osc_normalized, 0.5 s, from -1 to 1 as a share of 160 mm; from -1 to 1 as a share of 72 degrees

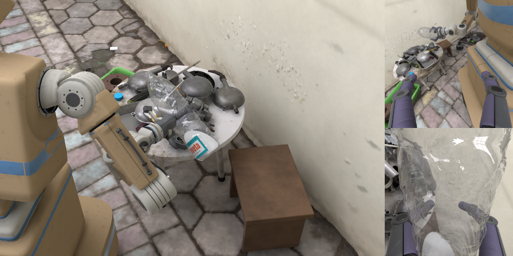R 401 -479 150, 83 -54 -12, -18 -47 86, 48, tips 0 -37 145, 0 27 145. L 285 108 246, -2 -89 -45, -98 12 -19, 126, tips 0 75 146, 0 -74 147. Camera -688 -665 1112, 72 12 -68, 15 -99 -1

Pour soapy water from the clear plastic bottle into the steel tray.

[-0.208, 0.359, -0.162, -0.139, 0.149, -0.042, 0.48, 0.000, 0.000, 0.000, 0.000, 0.000, 0.000, 0.000, 0.003, -0.001, 0.000, 0.000, 0.000, -1.00, 0.000, 0.000, 0.000, 0.000, 0.000, 0.000]
